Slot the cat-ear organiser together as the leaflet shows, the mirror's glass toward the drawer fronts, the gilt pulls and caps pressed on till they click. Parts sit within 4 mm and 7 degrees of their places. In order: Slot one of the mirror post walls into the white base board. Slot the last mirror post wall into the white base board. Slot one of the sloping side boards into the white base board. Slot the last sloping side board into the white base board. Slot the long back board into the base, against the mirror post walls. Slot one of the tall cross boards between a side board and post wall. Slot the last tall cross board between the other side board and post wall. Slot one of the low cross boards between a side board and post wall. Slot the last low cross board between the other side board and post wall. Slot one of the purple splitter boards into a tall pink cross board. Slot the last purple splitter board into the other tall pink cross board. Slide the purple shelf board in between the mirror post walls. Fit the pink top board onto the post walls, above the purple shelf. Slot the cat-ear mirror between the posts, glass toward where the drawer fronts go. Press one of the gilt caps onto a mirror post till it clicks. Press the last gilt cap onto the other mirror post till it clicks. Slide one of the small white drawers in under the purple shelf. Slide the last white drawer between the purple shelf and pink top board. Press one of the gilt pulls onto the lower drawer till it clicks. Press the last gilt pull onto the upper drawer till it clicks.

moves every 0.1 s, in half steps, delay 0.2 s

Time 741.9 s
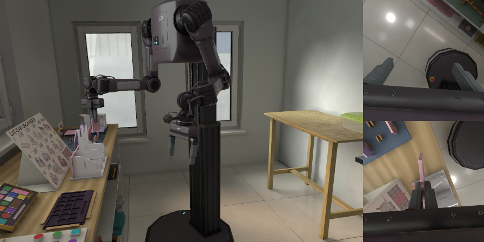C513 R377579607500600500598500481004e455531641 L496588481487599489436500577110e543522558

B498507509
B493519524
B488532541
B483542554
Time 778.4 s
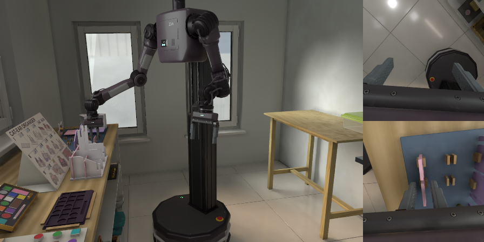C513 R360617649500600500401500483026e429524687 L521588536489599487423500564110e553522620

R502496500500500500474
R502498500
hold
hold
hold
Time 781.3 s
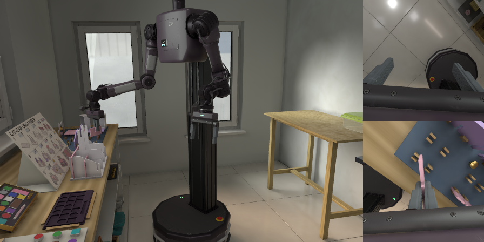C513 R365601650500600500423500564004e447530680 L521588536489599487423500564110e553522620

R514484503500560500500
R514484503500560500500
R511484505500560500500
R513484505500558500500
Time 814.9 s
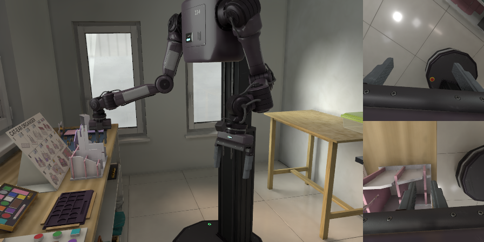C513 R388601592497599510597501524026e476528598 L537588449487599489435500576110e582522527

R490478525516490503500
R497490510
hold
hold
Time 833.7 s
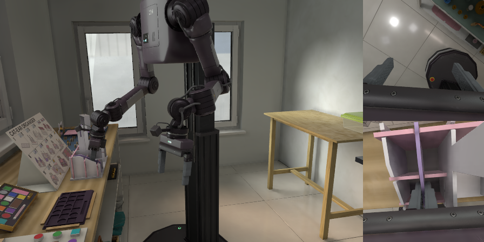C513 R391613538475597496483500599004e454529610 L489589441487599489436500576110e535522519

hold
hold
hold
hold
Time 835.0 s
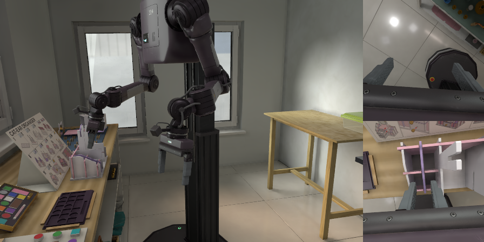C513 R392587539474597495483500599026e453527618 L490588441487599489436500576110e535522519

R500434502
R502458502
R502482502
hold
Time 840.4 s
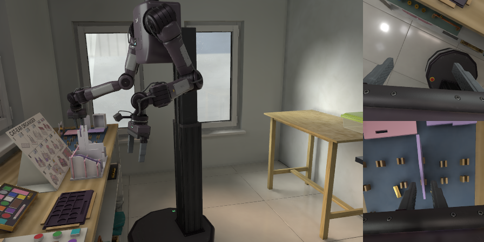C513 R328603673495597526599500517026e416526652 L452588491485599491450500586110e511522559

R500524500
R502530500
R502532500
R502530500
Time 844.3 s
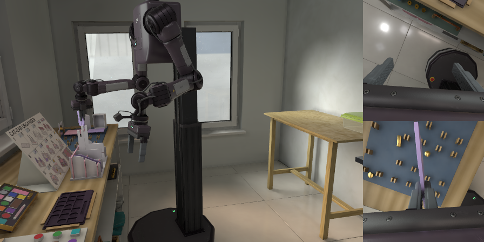C513 R346585643483596520577500564004e439529663 L452588491485599491450500586110e511522559

R556500413498458498500
R554500413498456498500
R554500413500456500500
R554500413500458500500
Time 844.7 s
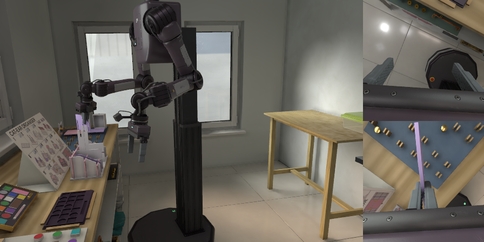C513 R358585624478597513552500586004e443528667 L452588491485599491450500586110e511522559

R554502413498458500500
R554500413498456500500
R556500413500456500500
R555500417500458500500
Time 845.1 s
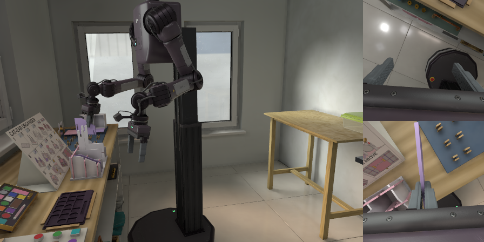C513 R370585604475597506521500598004e440528669 L452588491485599491450500586110e511522559

R549500424498462498500
R537500441498472498500
R528500461500482500500
R517498476500488500500
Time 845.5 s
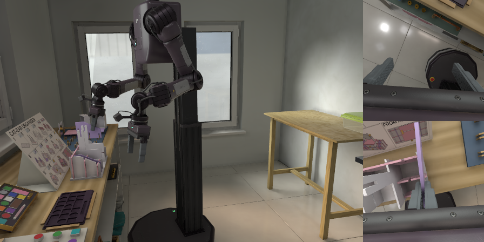C513 R381586587475597498491500600004e436528666 L452589491485599491450500586110e511522559

R511498487500492500500
hold
hold
hold
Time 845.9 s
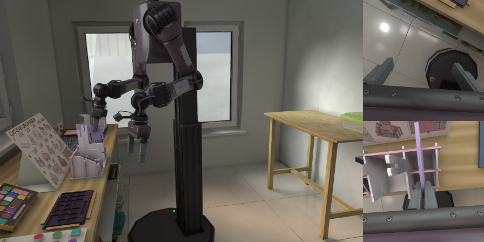C513 R384586581474597496483499598004e435528665 L452589491485599491450500586110e511522559

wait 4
R500500502
hold
hold
hold
R502500502
R502504502
R502506502
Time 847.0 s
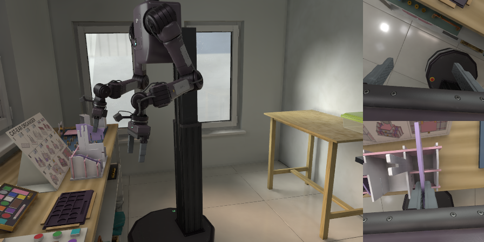C513 R384586582474597496483500599004e435528665 L452589491485599491450500586110e511522559

R502506502
R502506502
R502506502
R500504502
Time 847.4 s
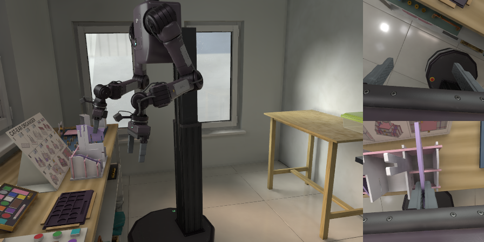C513 R384588582474597496483499599004e436528665 L452589491485599491450500586110e511522559

R500504502
R502506502
R502508502e498500502
R500508502e498500502
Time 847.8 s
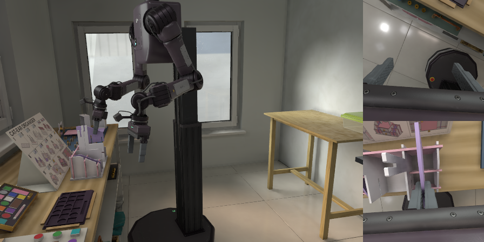C513 R384589582474597496483500598004e436529664 L452589491485599491450500586110e511522559

R500508502e502500500
R502508502e504500498
R502508502e502500498
R502510502e502500498
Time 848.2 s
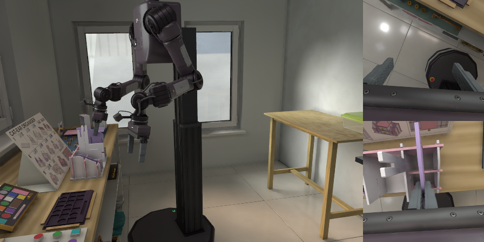C513 R384591582474597496483500598004e436529664 L452588491485599491450500586110e511522559

R500510502e502502498
R500508502
R502508502
R502508502
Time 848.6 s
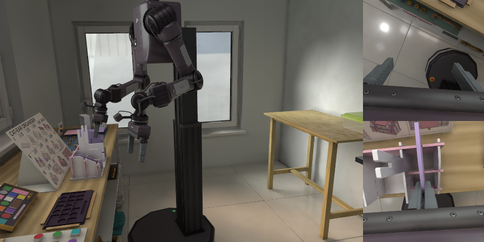C513 R384593582474597496483500598004e437529664 L452589491485599491450500586110e511522559

R500508502
R500508502
R502508502
R502508502
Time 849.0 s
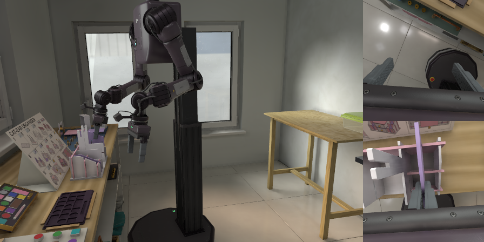C513 R384595582475597496483500598004e437529664 L452588491485599491450500586110e511522559

R500506502
R500504502
hold
hold
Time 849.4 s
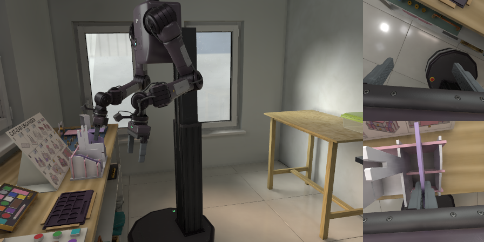C513 R384597582474597496483500598004e437529663 L452589491485599491450500586110e511522559

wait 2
R500500500
R500502500
R502504500
R502506502
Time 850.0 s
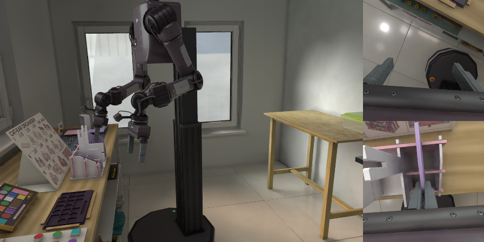C513 R384597582474597496483500599004e437529663 L452589491485599491450500586110e511522559

R502506502
R502510502
R502514502
R500496502500500498500
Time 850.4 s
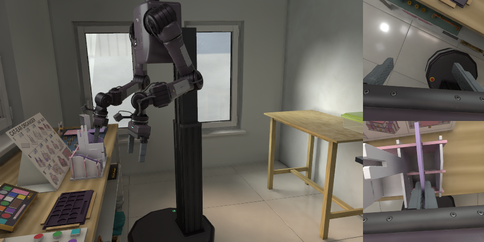C513 R384598581473596496483500599004e436529663 L452588491485599491450500586110e511522559

hold
hold
hold
hold
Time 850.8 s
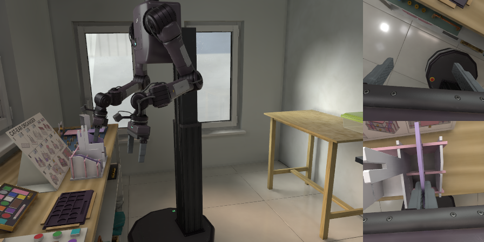C513 R383598581474596496483500599004e437529663 L452589490485599491450500586110e511523559

hold
R500496502
R502492502
R502494502
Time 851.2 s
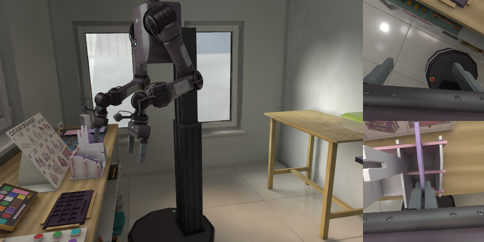C513 R384597581474596496483500599004e437529663 L452589491485599491450500586110e511522559

hold
hold
R502500502
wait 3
R500502502498500502500
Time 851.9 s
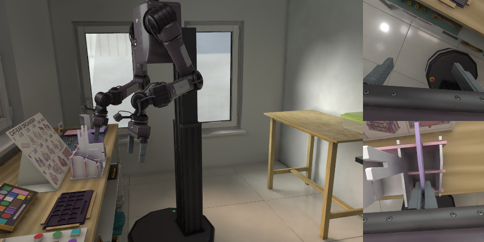C513 R384597581474596496483500599004e437529663 L452589491485599491450500586110e511522559

R500506502
R500506502
R500504500
R500502500
R498500500
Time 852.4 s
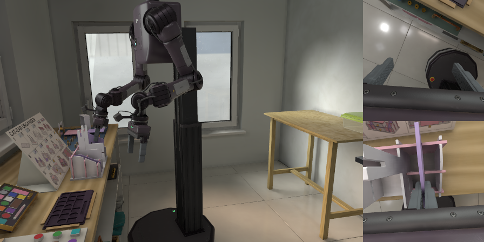C513 R384598582473596495483500599004e437529663 L452588491485599491450500586110e511522559

hold
hold
R502500502
R504500504500500502500
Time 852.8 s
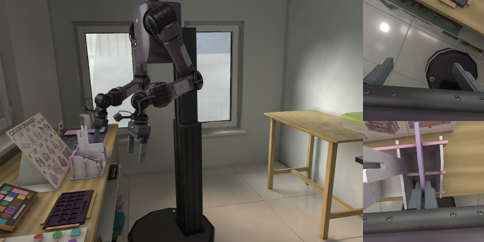C513 R383598581473596495483500599004e437529663 L452589491485599491450500586110e511522559

R506500503
hold
R502500502
hold
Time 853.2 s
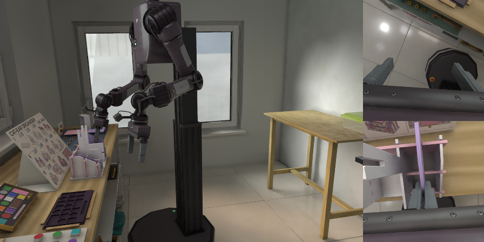C513 R384599582472596495483500599004e437529664 L452589491485599491450500586110e511522559

R500500500
hold
hold
hold
R502502502
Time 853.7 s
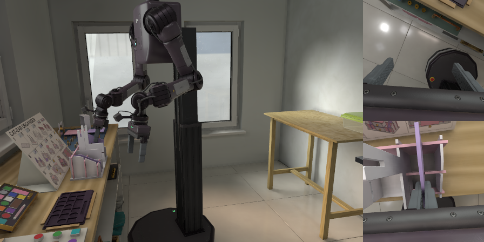C513 R384599581472596496483500599004e437529663 L452589491485599491450500586110e511522559

R500506502
R500508502
R500510502
R502510502
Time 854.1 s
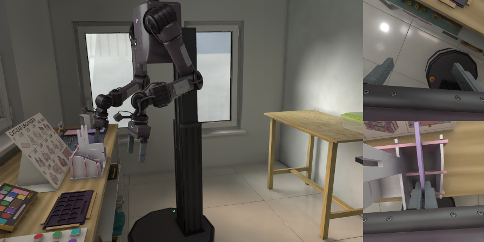C513 R384600582472596496483500599004e437529663 L452589491485599491450500586110e511522559

R502508502500500502500
R502510502
R500510502
R500510500
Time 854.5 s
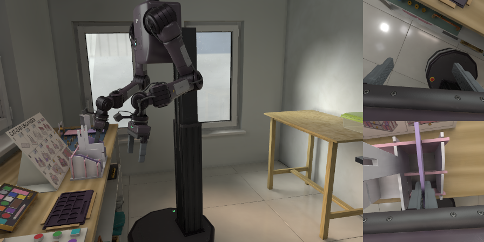C513 R384603582472596496483499599004e437529663 L452589491485599491450500586110e511522559

R502510502
R502508502
R500508502
R500510500
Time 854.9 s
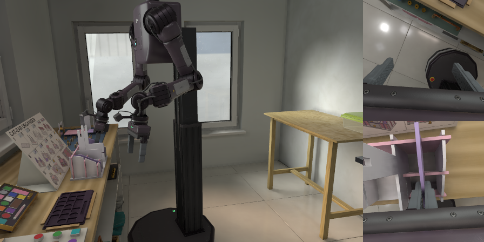C513 R384605582472596496483499599004e437529662 L452589491485599491450500586110e511522559

R500510502
R500510502
R502510502
R502510502
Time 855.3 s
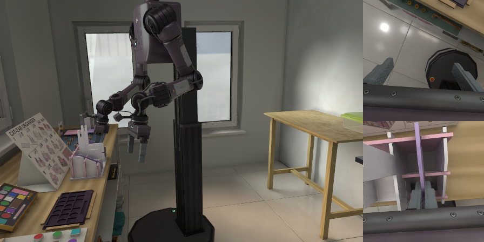C513 R383607582472596496483499599004e438530661 L452589491485599491450500586110e511522559

R500508502
R500508502
R502510500
R502510500
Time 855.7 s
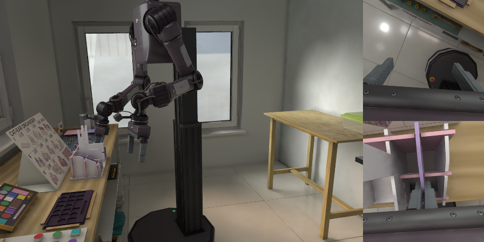C513 R383610582472596496483499599004e438530660 L452589491485599491450500586110e511522559

R500508502
R500508502
R500506502
R500504502
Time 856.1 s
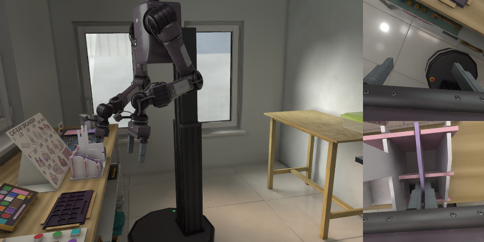C513 R383612582472596496483499599004e438530659 L452589491485599491450500586110e511522559

R500504502
hold
hold
R500502502500498500522
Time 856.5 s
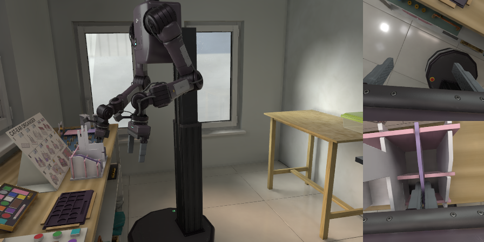C513 R383613582472596496483499599004e438530659 L452589491485599491450500586110e511522559

hold
hold
hold
R502498500
hold
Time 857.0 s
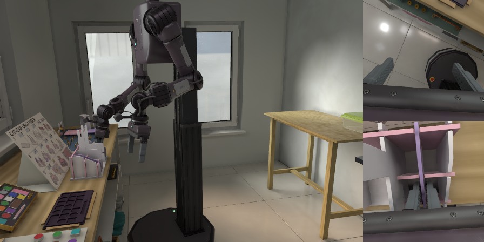C513 R383613582472596496482499598025e438530659 L452589491485599491450500586110e511523559

R502494502
R502476502
R500454502500502500512
R500428502
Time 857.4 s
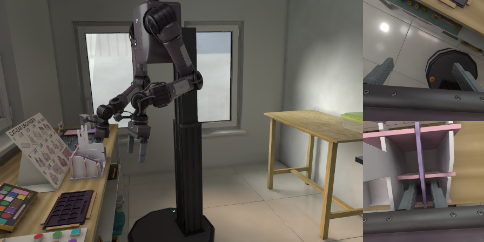C513 R383612581472596496482499598026e438530660 L452589491485599491450500586110e511522559

R502408502500500500540
R502398502500500500540
R500396502500500500540
R500398502500500500540
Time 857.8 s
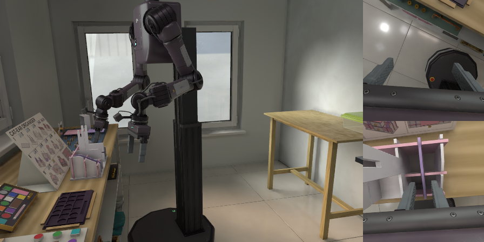C513 R383595582472596495483500599043e435528665 L452589491485599491450500586110e511522559

R500404502500500500540
R500422502500500500540
R500444500500500500539
R502470500
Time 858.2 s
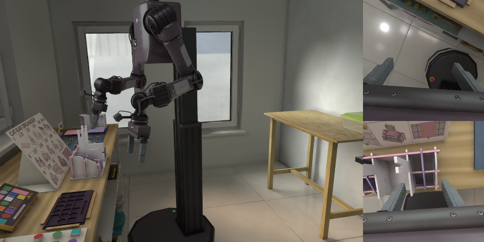C513 R383574582471596495483500598079e428526668 L452589491485599491450500586110e511522559

hold
hold
hold
hold
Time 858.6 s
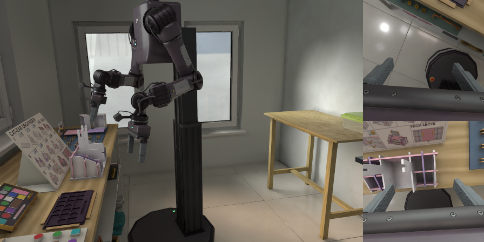C513 R384568582472596495483500599110e427526668 L452588491485599491450500586110e511522559

hold
B499497496
B496490484
B493480467
B489471451
B486464441
